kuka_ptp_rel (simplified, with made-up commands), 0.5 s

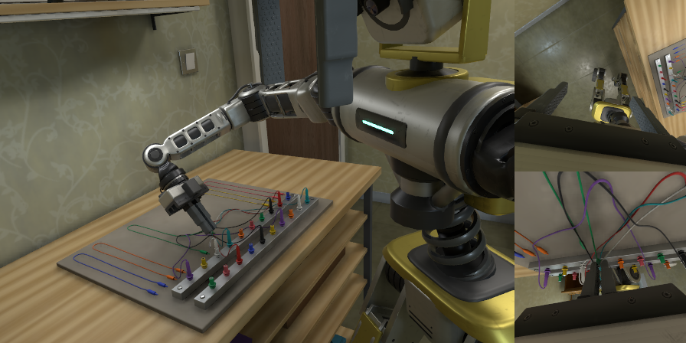R joints 58 75 -77 84 119 -95 51, 320 -375 868, -41 52 -75, -74 -67 -6, 6. L joints 160 40 -113 101 145 -106 58, 295 173 1268, 0 0 -100, 0 -100 0, 110. Torso joints 407. Base. Camera 411 460 1312, -24 -90 -36, -95 29 -10

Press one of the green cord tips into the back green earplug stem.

R: PTP_REL {A1 -3.85, A2 15.00, A3 3.65, A4 10.02, A5 9.09, A6 3.48, A7 -47.68}
R: GRIP(0.0)
